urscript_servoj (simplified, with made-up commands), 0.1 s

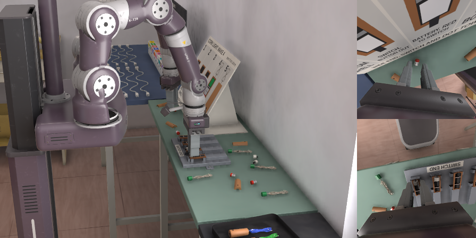R joints -21 5 64 87 0 23 22, 355 -74 48, 0 0 -100, 0 100 0, 21. L joints 37 42 14 105 5 17 104, 374 414 33, 4 0 -100, -57 -82 -2, 26. Torso joints 701. Base. Camera 34 -1517 722, 17 92 -36, 98 -18 0
right: servoj([-0.3715, 0.0875, 1.1206, 1.5226, -0.0052, 0.4079, 0.3781])
right: rq_move(197)
left: servoj([0.6376, 0.7303, 0.2494, 1.8298, 0.0876, 0.3026, 1.8095])
left: rq_move(186)
set_torso([0.701])
set_base([0.000, 0.000, 0.0000])

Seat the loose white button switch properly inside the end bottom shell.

right: servoj([-0.3720, 0.0965, 1.1256, 1.5179, -0.0053, 0.3980, 0.3786])
set_base([0.000, 0.000, 0.0001])
